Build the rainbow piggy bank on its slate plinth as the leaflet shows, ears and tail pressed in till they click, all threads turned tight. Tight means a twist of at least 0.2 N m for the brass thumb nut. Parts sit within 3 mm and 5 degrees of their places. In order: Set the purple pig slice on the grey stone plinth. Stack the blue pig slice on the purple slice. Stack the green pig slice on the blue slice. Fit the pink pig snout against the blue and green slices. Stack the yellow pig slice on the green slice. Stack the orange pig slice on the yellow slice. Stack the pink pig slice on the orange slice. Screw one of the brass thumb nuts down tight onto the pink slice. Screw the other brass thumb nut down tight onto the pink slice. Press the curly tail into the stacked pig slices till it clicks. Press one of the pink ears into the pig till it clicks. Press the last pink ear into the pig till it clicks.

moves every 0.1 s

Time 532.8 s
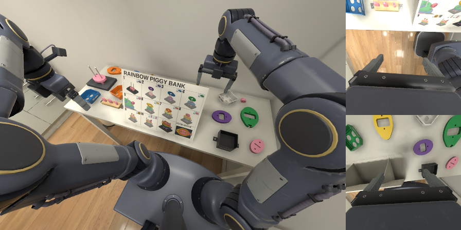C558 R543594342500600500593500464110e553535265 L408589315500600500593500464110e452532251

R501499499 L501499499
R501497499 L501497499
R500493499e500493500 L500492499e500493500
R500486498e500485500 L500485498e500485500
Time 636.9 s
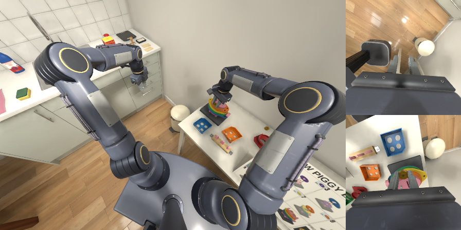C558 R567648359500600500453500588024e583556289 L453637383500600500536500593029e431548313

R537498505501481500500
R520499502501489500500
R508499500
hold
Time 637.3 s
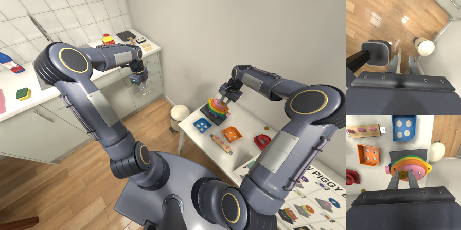C558 R580647361500600500433500575024e587558289 L453637383500600500536500593029e431548313

R500499499
hold
hold
R499500499
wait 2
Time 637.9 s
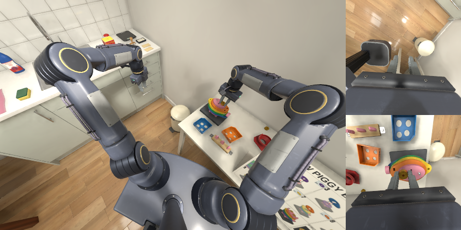C558 R579647361500600500433500575024e587558289 L453637383500600500536500593029e431548313

hold
R506500503
R511500507
R509502506
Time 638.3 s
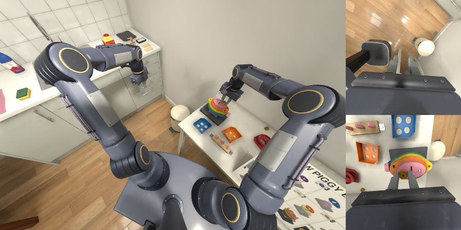C558 R582648363500600500433500575024e588560290 L453637383500600500536500593029e431548314

R503504502
R500505499
R500505498
R501505498
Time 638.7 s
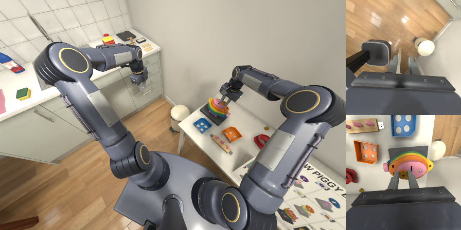C558 R582650364500600500433500575024e588561291 L453637383500600500536500593029e431548313

R501505499
R500506499
R500506499
R500504498
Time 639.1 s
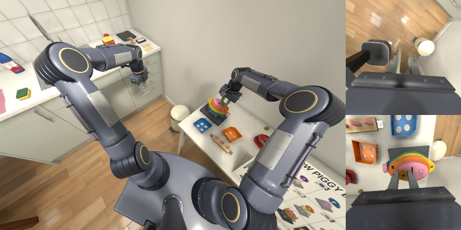C558 R582652364500600500433500575024e588562292 L453637383500600500536500593029e431548314

hold
hold
R500501499500525500500
R500501499500549500500
R500501499500561500500
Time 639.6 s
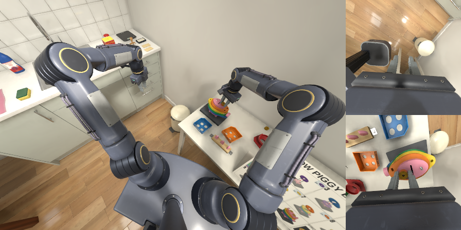C558 R583652364500600500461500592024e586561293 L453637383500600500536500593029e431548314

R499501499500562500500
R499501499500561500500
R499501499500561500500
R499501499500562500500
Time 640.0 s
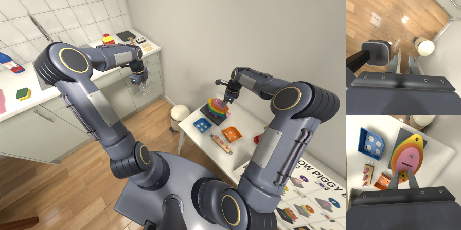C558 R583652364500600500546500589024e580559294 L453637383500600500536500593029e431548314

R499501499500561500500
R499501499500560500500
R500501500501561500500e480499505
R500501500501562500500
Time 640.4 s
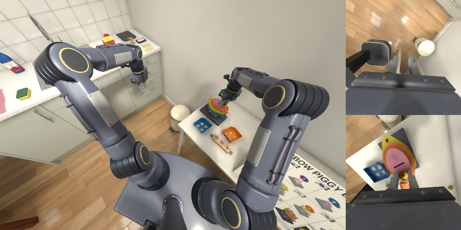C558 R582652364500600500598500520024e573558295 L453637383500600500536500593029e431548314

R500501500500561500500
R500501500500562500500
R500501500501561500500
R500501500501561500500
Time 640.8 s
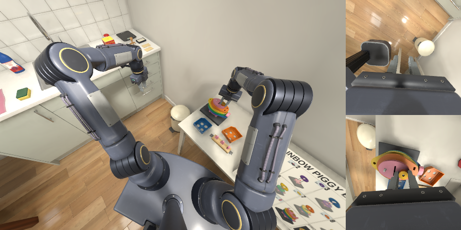C558 R583652364500600499579500438024e566558296 L453637383500600500536500593029e431548314

R500501500501562500500
R500501499500562500500
R500501499500561500500e479506507
R500501499501561500500
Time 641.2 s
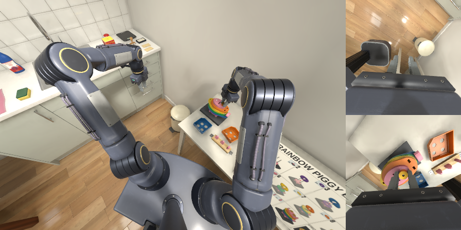C558 R582653364500600500503500400024e558559298 L453637383500600500536500593029e431548314

R500501499500562500500
R500501499500561500500
R500501499500562500500
R500501499500562500500
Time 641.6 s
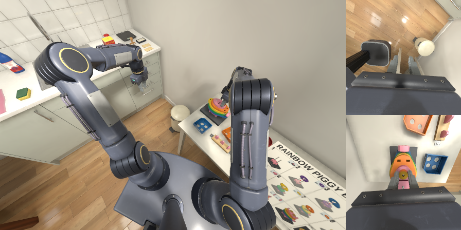C558 R583653364500600500424500435024e551561300 L453637383500600500536500593029e431548314

R500501499500558500510
R500501499500537500500
R500501499500515500500
hold
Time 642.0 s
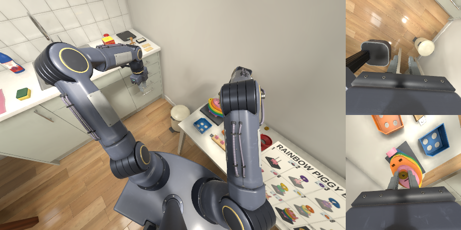C558 R583653364500600500401500484031e547564301 L453637383500600500536500593029e431548314

R500500499
hold
hold
hold
R501499499500476500500
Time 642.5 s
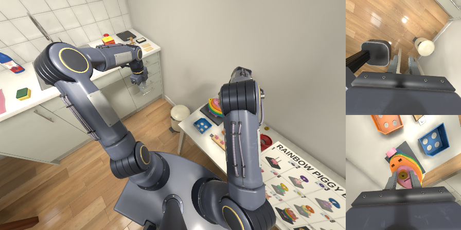C558 R582653364500600500402500482034e547564301 L453637383500600500536500593029e431548313

R501499499500452500500e511495498
R501499498500440500500
R500500498500439500500
R500499499500439500500
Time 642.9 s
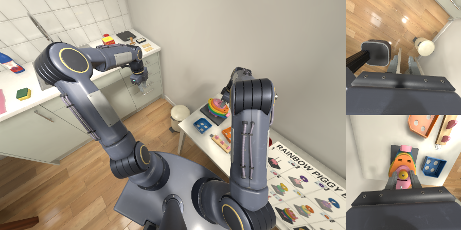C558 R582653364500600500440500420034e552561299 L453637383500600500536500593029e431549314

R501499499500440500500
R501499498500439500500
R501500498500439500500
R501499499500439500500
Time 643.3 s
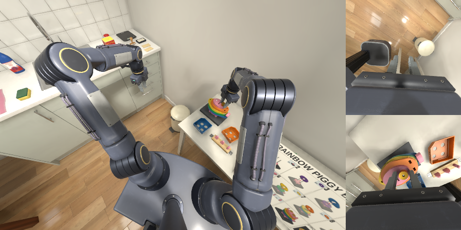C558 R582653364500600500534500406034e560559297 L453637383500600500536500593029e431549314

R500499499500440501500
R500499498500441501500e516500497
R500500498500440500500
R501499499500439500500
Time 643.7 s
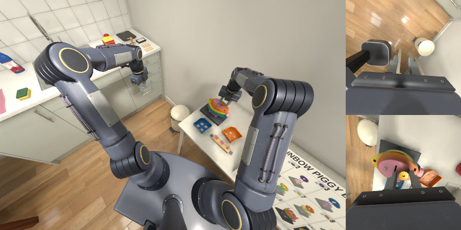C558 R582653364500600500594500465034e567558296 L453637383500600500536500593029e431548313

R501499499500440500500
R501500498500440500500
R500500498500441500500
R500499499500440500500
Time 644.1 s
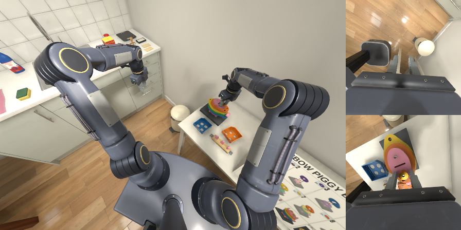C558 R582653364500600500587500549034e575558294 L453637383500600500536500593029e431548313

R500499499500440500500
R500499499500439500500
R501500498500439500500
R501500499500440500500
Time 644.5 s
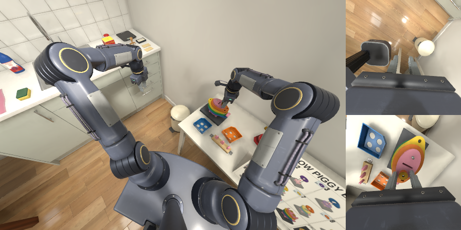C558 R582653364500600499518500598034e582560293 L453637383500600500536500593029e431548313

R501499499500441500500
R500499499500440500500
R500499498500444501466e511505499
R500500498500465501500
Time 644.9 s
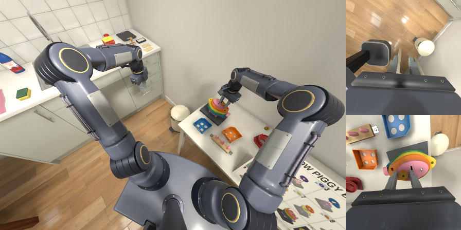C558 R582653364500600499447501585034e588562293 L453637383500600500536500593029e431548313

R500500499501486500500
hold
hold
hold
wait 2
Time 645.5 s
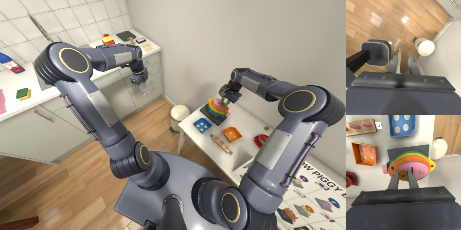C558 R582653364500600500437500577024e588562292 L453637383500600500536500593029e431549314

R500499499500524500500
R500500499500549500500
R500500499500560500500
R500499499500561500500
